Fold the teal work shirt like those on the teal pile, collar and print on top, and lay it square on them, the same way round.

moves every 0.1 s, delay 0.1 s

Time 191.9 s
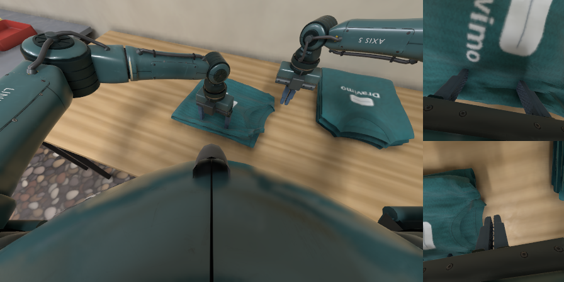C557 R560599357500600500594500465004e603525299 L499615347500600500589500455088e434540317 E500557

R489500508500501500523
R483500512499502500500
R479500514500503501526
R477500515500503500500
R477500515500503500522e477499514
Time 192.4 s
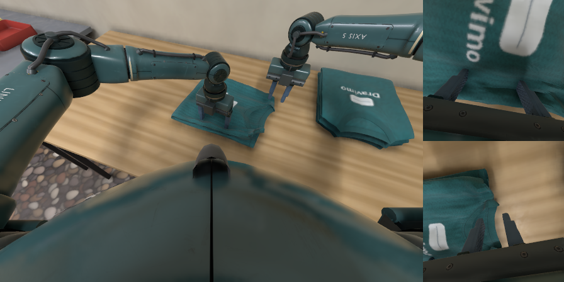C557 R553599362499600500592500462038e598526304 L499615347500600500589500455088e434540317 E500557

R477500514500503500500
R478500514500503500520
R477501513500503500500
R477501512500503500518
R475502512501502500500
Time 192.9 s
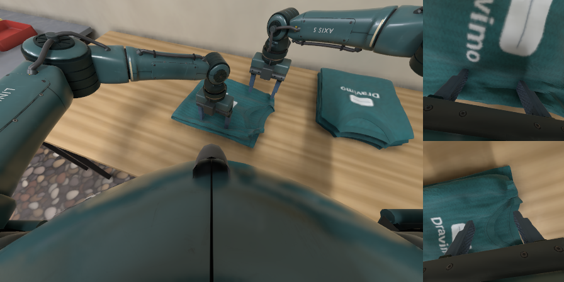C557 R541599369500600499590500457074e585527311 L499615347500600500589500455088e434540317 E500557

R474504513501501500515
R473508513
R476511511500500500509
R482513508
R488515505
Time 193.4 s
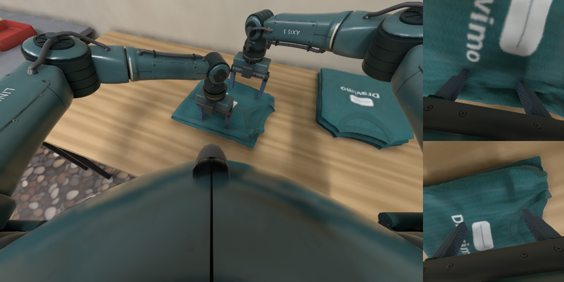C557 R527603376500600499590500456100e569532316 L499615347500600500589500455088e434540317 E500557

R494517503
R497519502
R499517501
R499513500
R500507501
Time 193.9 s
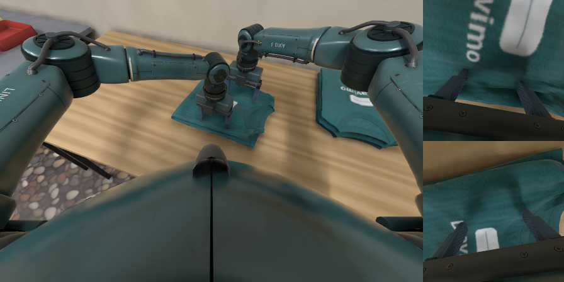C557 R525612376500600499590500456100e565537316 L499615347500600500589500455088e434540317 E500557

hold
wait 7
R500501500
R500503500
R500504500
R500503500
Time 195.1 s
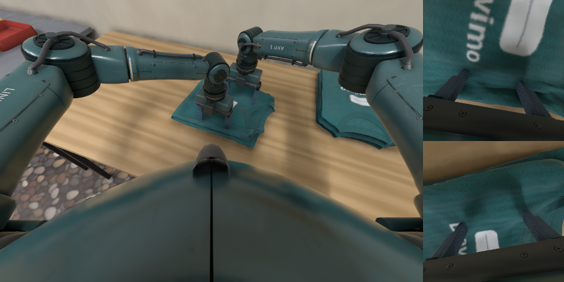C557 R525613377500600499590500456100e565538316 L499615347500600500589500455088e434540317 E500557

R500503500
R500503500
R500503500
R500503500
R500504500
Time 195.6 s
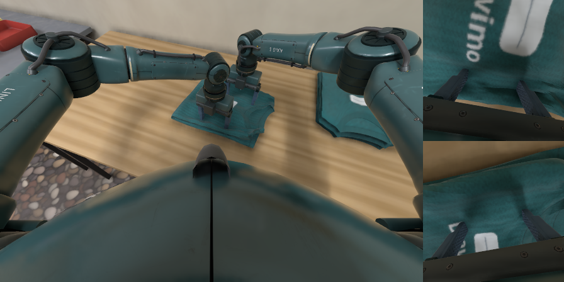C557 R525614376500600500590500456100e565538316 L499615347500600500589500455088e434540317 E500557

hold
hold
R500502500
R500503500
hold
hold
hold
hold
R500503500
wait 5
L500498500500500500497
